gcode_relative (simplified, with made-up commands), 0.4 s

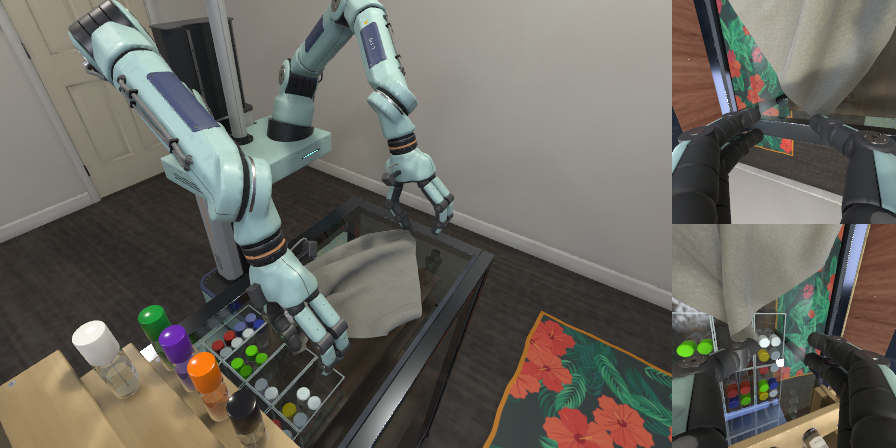R 742 -481 990, 39 0 -92, 92 0 39, 64, tips 0 -46 177, 15 40 178, -15 40 178. L 725 -76 990, 39 0 -92, -92 0 -39, 63, tips 0 46 177, 15 -40 178, -15 -40 178. Camera 974 -700 1487, -50 61 -61, 78 63 -1

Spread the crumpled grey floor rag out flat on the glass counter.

T1 G91 G1 X64.8 Y-0.6 Z-0.5 A0.1 B-0.2 C0.0 S64.1
T1 M100 (thumb) 0.0 3.5 0.1
T2 G91 G1 X59.8 Y0.2 Z0.1 A0.0 B0.0 C0.0 S64.2
T2 M100 (thumb) 0.0 -2.6 0.1
